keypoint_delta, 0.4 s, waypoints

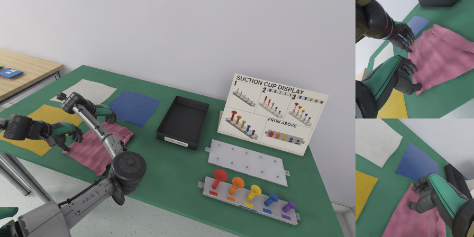R -289 598 588, 1 100 2, 47 -2 88, 35, tips 15 22 125, 21 71 126, 4 72 125, -13 72 122, -28 74 109. L -364 595 450, 1 100 4, -40 4 -91, 34, tips 15 -22 124, 21 -72 125, 4 -71 125, -12 -72 121, -27 -74 109. Base. Camera 619, 8 67 74, 99 -11 0

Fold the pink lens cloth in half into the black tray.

R500506500499499497503499505t500500500i500500500m500500500r500499500l500500500 L500507501500500499500500499t500500500i500499500m500500500r500501500l500500500
